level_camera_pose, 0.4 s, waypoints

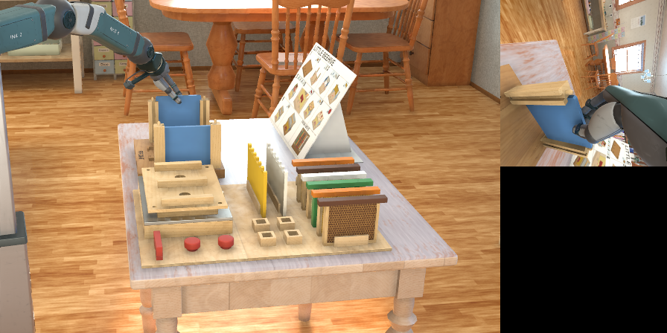R -200 646 2157, 57 81 12, -16 -3 99, 3, tips 16 37 124, 24 54 126, 6 55 126. Base. Camera 804, 1 37 93, 100 -2 0
R450661789557581512484497599003t500500500i500500500m500500500 B500500500

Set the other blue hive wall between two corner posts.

R450666789557581512484497599000t504520492i497488495m500492496
